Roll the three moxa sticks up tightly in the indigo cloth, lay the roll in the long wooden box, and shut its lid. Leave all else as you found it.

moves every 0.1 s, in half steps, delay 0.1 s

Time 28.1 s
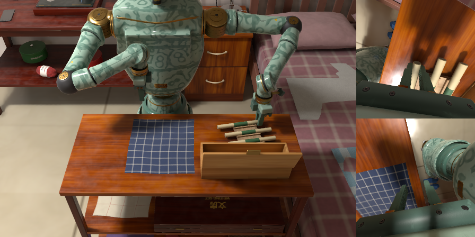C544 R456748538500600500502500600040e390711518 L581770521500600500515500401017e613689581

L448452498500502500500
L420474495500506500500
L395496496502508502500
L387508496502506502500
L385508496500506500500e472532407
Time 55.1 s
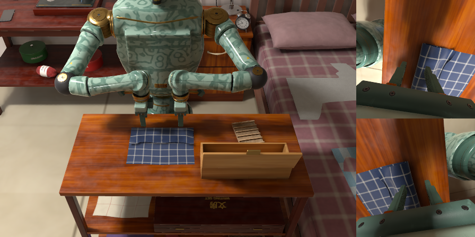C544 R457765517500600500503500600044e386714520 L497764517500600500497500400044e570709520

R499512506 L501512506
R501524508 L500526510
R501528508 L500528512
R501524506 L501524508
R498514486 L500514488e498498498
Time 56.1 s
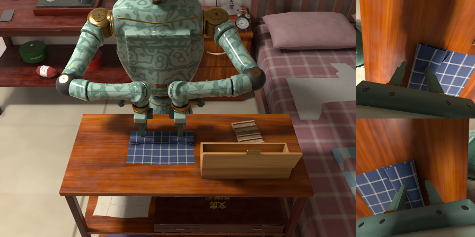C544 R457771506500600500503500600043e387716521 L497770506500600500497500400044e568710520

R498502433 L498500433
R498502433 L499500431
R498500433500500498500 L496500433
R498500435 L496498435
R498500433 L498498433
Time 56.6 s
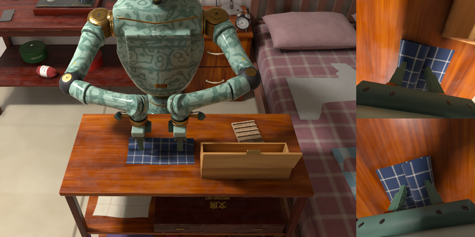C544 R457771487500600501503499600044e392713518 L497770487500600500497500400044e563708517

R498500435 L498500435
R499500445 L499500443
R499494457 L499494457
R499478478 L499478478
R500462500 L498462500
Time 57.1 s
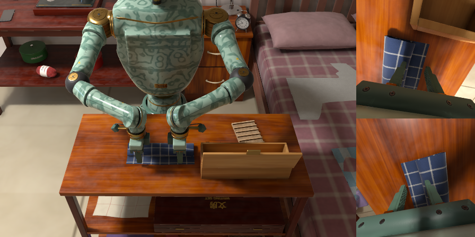C544 R456770472500600501503499600044e399710515 L496769472500600500497500400044e555706513

R500466538 L500466538
R503482573 L503482573
R502494589 L504494590
R502500591 L504500592
R503502573 L503502573
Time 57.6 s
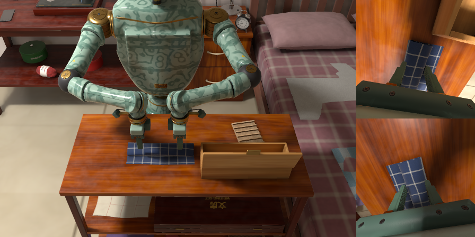C544 R457764487500600500503500600044e392709516 L497764488500600499497499400044e562704515

R502502551 L500502551
R500502526 L500502526
hold
R500500502 L502500502
hold
hold
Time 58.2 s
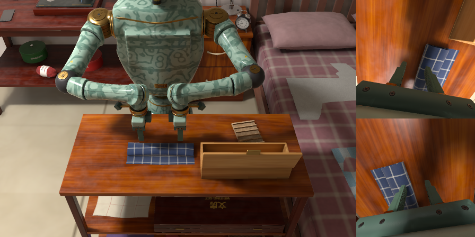C544 R457765496500600500503500600044e388711518 L497764497500600500497500400044e566705517

hold
R500512500 L500512502
R500524500 L500524502
R500526500 L500526502
R501524496 L500524498
R499514480 L499514482
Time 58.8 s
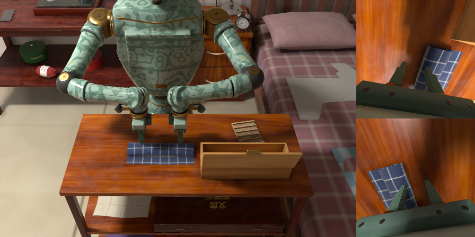C544 R457769496500600501503499600044e389713519 L497768497500600500497500400044e566708518

R498502461 L498504461
R499502445 L499500445
R498502435 L498498435
R498500435 L496498433
R498500435 L498498435
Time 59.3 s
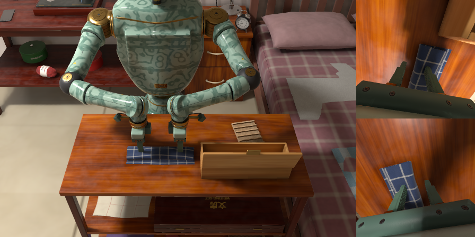C544 R456771485500600501503499600044e393712517 L497770485500600500497500400044e561708516

R498500433 L498498433
R498500435 L498498433
R498500435 L496498433
R498500435 L496498437
R499500443 L499498445
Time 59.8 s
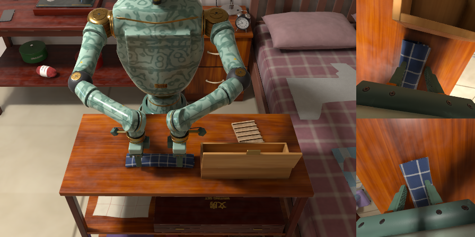C544 R456771466500600501503499600044e403709514 L496770466500600501497501400044e551705512

R499494457 L499496455
R496474475 L498484473
R488454496 L495472491
R458452524 L484466510496500499500
R426460543 L466468521494500501536
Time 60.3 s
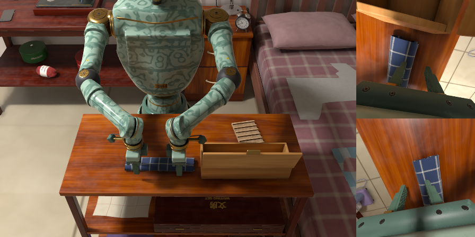C544 R454766457500600501503499600044e409704512 L495767456500600500497500400044e542703510

R407464552 L449478530490500500500
R402466557 L440488537490500500500
R406468558 L441494537490500500500
R413472553 L450494533492500501500
R431478542 L462496524494500501500
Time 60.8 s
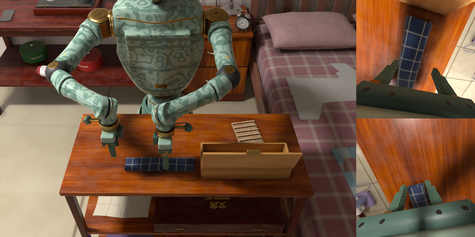C544 R431756470500600500503500600044e379700519 L482762464500600491497491400080e541701510

R453484529 L475498516496500499500
R477492515 L489498508498500500500
L495498503
R500500502500500500500
hold
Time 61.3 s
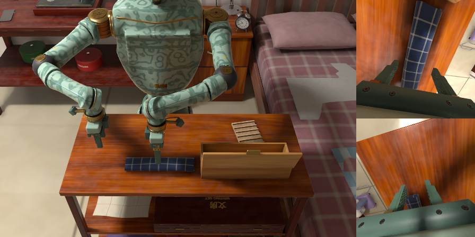C544 R420752477500600500503500600044e368698526 L476761468500599488497488401080e539702510

hold
L500516498500500500497
L499536496500500500497
L499542496
L500538498
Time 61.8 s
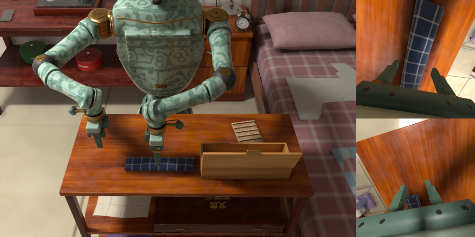C544 R420752477500600500503500600044e368698526 L476765467500599488497488401077e538704510

L500530498
L500522500500500500487
L500512502
L500506502
hold
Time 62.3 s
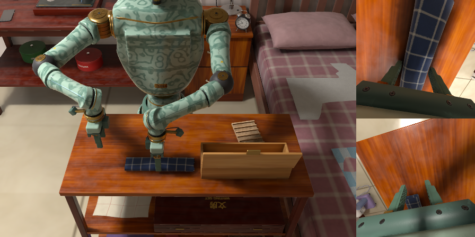C544 R420752477500600500503500600044e368698526 L476773467500599488497488401064e536708511

hold
L500500500500500500486
hold
L500504502500500500500
L500504502500500500490
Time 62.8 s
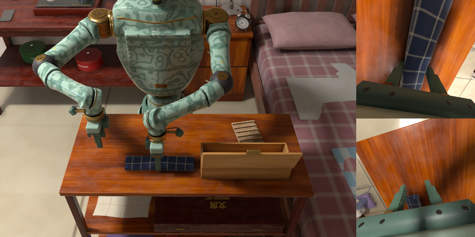C544 R420752477500600500503500600044e368698526 L475773467500599488497488401053e536708511

hold
hold
hold
hold
hold
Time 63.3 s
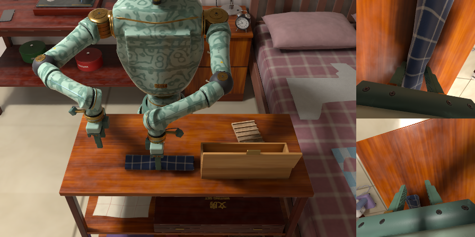C544 R420753477500600500503500600044e368698526 L475774467500599488497488401043e536709511

hold
L500500502500500500497
L502500502500500500497
hold
hold
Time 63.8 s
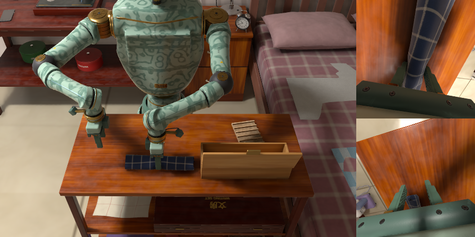C544 R420752477500600500503500600044e368698526 L475774467500599488497488401040e536709511

hold
hold
hold
L500498500504500501503
L498494498508500501500
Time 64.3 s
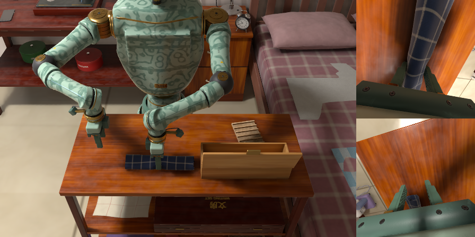C544 R420752477500600500503500600044e368698526 L476774467500599488497488401040e536709511

L500488498512500500500
L500482500516500499493
L500482502512500500500
L500488502506500501500
L500494500502500500493
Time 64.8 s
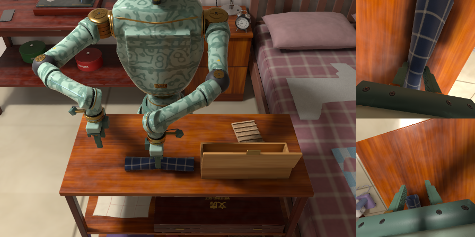C544 R420752477500600500503500600044e368698526 L475771466500600499497499400036e532706511

L500494500
L500496502500500500493
hold
L500500500500500500493
hold
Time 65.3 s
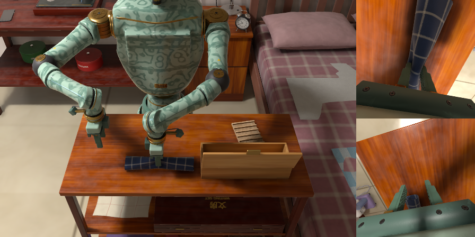C544 R420752477500600500503500600044e368698526 L475770466500600500497500400020e532705511

hold
hold
L500500502500500500493
hold
hold
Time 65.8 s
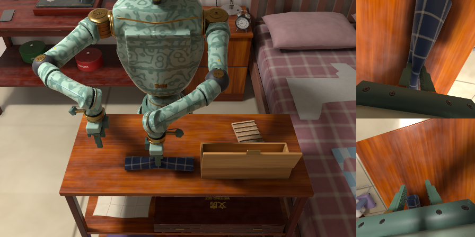C544 R420752477500600500503500600044e368698526 L475770466500600500497500400020e532705511

hold
hold
hold
hold
hold
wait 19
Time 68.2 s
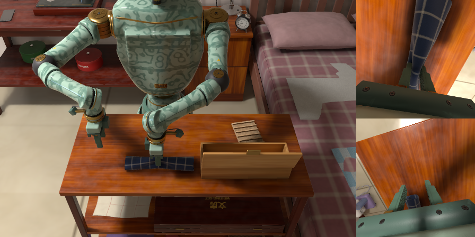C544 R420752477500600500503500600044e368698526 L475770466500600500497500400020e532705511

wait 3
L502480500
L502458502
L501440508
L499426516
L501408522500498500500
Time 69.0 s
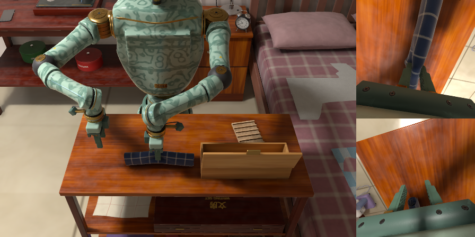C544 R420752477500600500503500600044e368698526 L476760467500600500497500400020e534701510

L508402526
L544418519502498500500
L581446511
L607476503502498500500
L620496497
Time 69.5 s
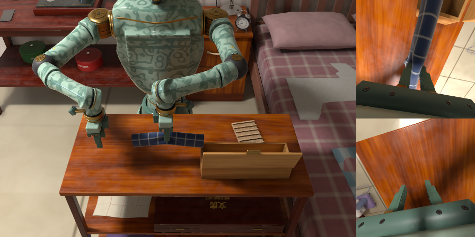C544 R420753477500600500503500600044e368698526 L488740472499600499499499400020e547689509

L624504495
L624506495
L624506495
L624506495500500498500
L624504495
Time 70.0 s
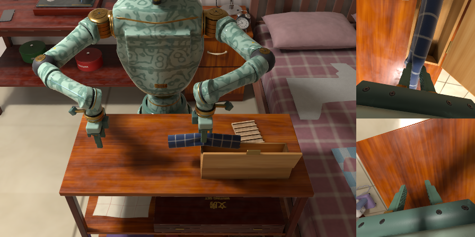C544 R420752477500600500503500600044e368698526 L521742470499600500499500400020e573689518

L622504495
L618504496
L608504497
L580502496
L551500498
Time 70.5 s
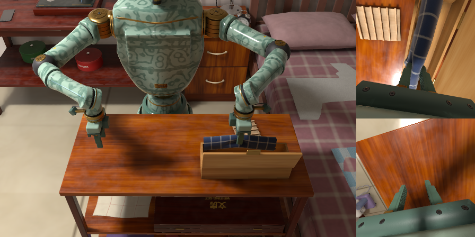C544 R420752477500600500503500600044e368698526 L553743469499600500499500400020e589688530

L524498500
hold
hold
hold
hold
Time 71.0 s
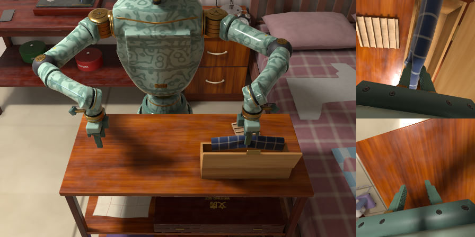C544 R420752477500600500503500600044e368698526 L558744469500600500499500400020e592688533

hold
hold
L498498502
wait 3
L501508484500502500500
L500520472500504500500
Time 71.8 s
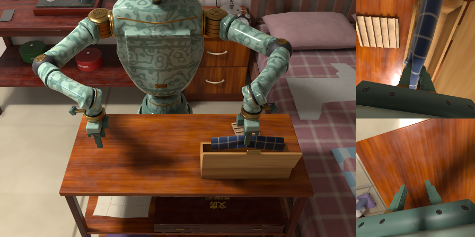C544 R420752477500600500503500600044e368698526 L557743469500600500499500400020e592688533

L499542478
L501562492
L502568500
L502566502
L499554504
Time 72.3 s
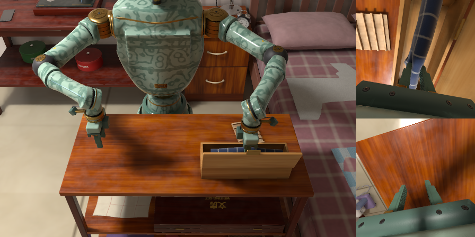C544 R420752477500600500503500600044e368698526 L558757464500600500498500400020e588694529

L499538504
L501526506
L501520508
L501510506
L499502504
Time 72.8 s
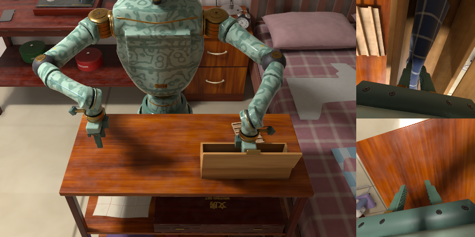C544 R420752477500600500503500600044e368698526 L557768466500600500498500400020e588699530

hold
hold
hold
L500498500500500500520
L500492500
L500470502
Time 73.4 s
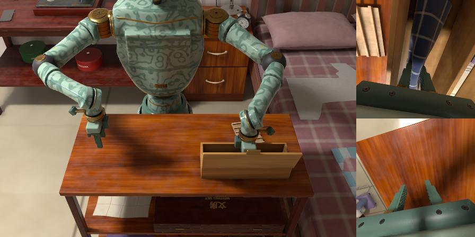C544 R420752477500600500503500600044e368698526 L557768466500600500498500400022e588700530

L500446502500502500500
L500428502500506500500
L500422502498514498500
L502432500497534495500
L502446498495552495500
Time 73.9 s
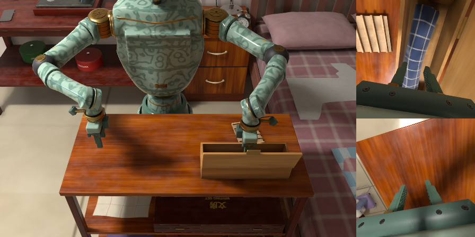C544 R420752477500600500503500600044e368698526 L557753466500600499492499400040e590692531

L500454498493558493500
L500454498493560493500
L500452498495562493500
L500454498495560493526
L501458494493560493500
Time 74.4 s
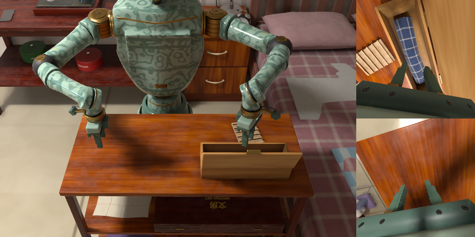C544 R420752477500600500503500600044e368698526 L558740465504600492441496420040e591684532

L500458490493562495500
L499458482493560495500
L499458469493560493500
L497460455493560493500
L496466447495556495500
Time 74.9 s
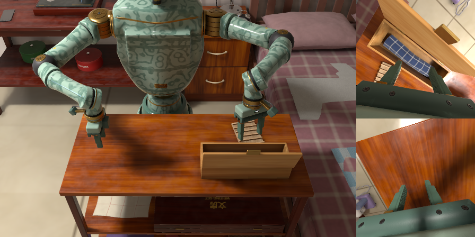C544 R420752477500600500503500600044e368698526 L558728460503599483406497466066e591678533

L497476455495544495500
L497482467495532495500
L499490484496516497500
hold
hold
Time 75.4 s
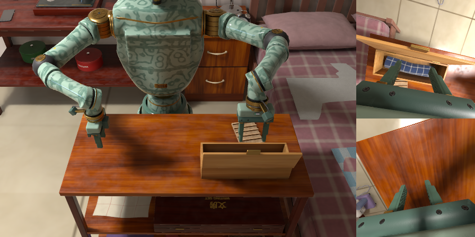C544 R420752477500600500503500600044e368698526 L557722450500598479400500502066e585675528

L502498500500500500500
hold
hold
L499506480500500500496
L498510459
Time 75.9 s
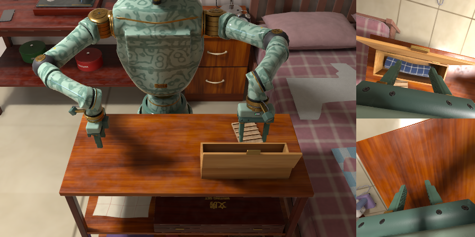C544 R420752477500600500503500600044e368698526 L557722449499598479400500503066e585675528

L497512453500500500496
L499510457
L498506473498498500496
L500500490
L500498498498500500496
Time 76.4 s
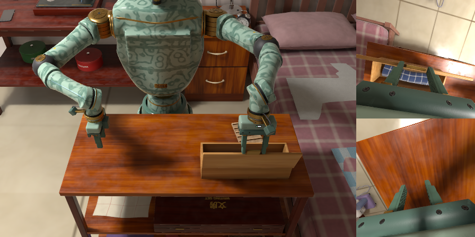C544 R420753477500600500503500600044e368698526 L557725439499598479400500502055e575677520

hold
L500500502500500500496
hold
L502498502500500500496
hold
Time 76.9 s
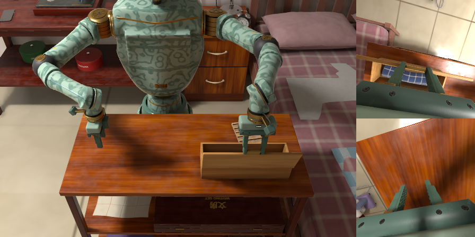C544 R420752477500600500503500600044e368698526 L557725438499598479400500502044e575677520

L500498502500500500496
L501494518
L501490545
L504492567
L503500583
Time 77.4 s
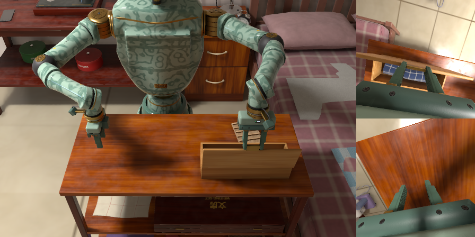C544 R420753477500600500503500600044e368698526 L557724445500598478400500502044e580676523

L504512588
L504524588
L503538582
L504548576
L504560567
